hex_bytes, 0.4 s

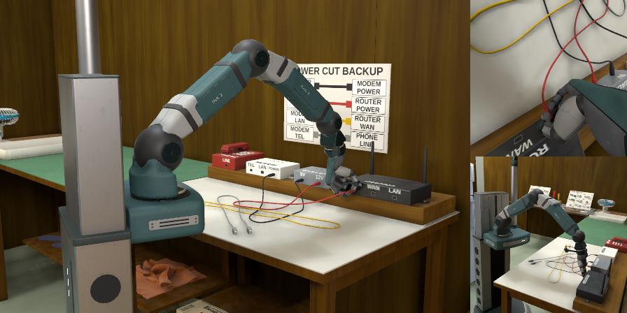R 364 393 1591, 75 66 -10, -54 69 49, 0, tips 20 36 106, 18 56 108, 7 45 62. Base. Camera 453, 0 17 99, 100 1 0

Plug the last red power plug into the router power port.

8048057FD800800800E7D81073784E7DD8DF83E8007F9821800800800
